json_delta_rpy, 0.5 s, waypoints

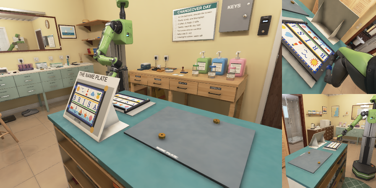R 429 -512 46, -2 -2 -100, 26 -97 2, 6, tips 18 32 106, 18 61 108, 7 45 63, -11 43 56. Base. Camera 1313 -1170 367, -63 71 -32, 75 66 -3

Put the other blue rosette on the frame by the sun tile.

{"arm": {"position": {"x": 7.7, "y": 3.1, "z": -18.1}, "rotation": {"roll": 1.0, "pitch": -2.9, "yaw": 2.8}, "grip": 0.00, "thumb": {"thumb_x": 0.1, "thumb_y": 3.9, "thumb_z": -1.8}, "index": {"index_x": 0.9, "index_y": -5.8, "index_z": -2.7}, "middle": {"middle_x": 0.0, "middle_y": 0.0, "middle_z": -0.1}, "ring": {"ring_x": 0.0, "ring_y": 0.1, "ring_z": 0.0}}}
